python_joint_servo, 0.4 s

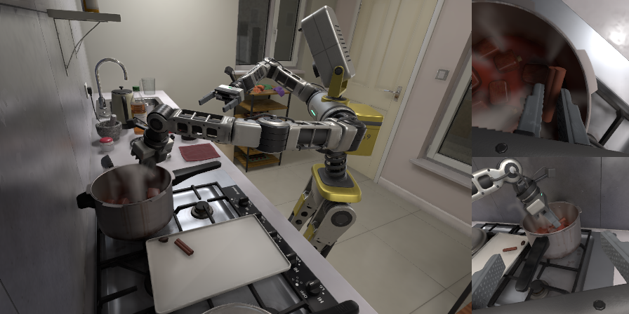R joints 116 31 -106 109 -133 18 67, 501 77 331, 53 80 -27, 84 -55 1, 110. L joints 98 35 -98 41 -72 70 -27, 669 323 177, 38 -22 -90, -51 -86 0, 16. Torso joints 458. Base. Camera 354 988 582, 5 -89 -45, -99 -8 6
right.servo_j([2.032, 0.539, -1.852, 1.899, -2.325, 0.307, 1.175])
right.gripper.move(0.110)
left.servo_j([1.717, 0.609, -1.704, 0.711, -1.263, 1.222, -0.465])
left.gripper.move(0.016)
torso.move(0.458)
base.move(0.000, 0.000, 0.000)

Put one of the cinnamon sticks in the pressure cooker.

right.servo_j([2.031, 0.540, -1.851, 1.899, -2.326, 0.307, 1.175])
left.servo_j([1.621, 0.623, -1.702, 0.736, -1.272, 1.124, -0.473])
left.gripper.move(0.032)
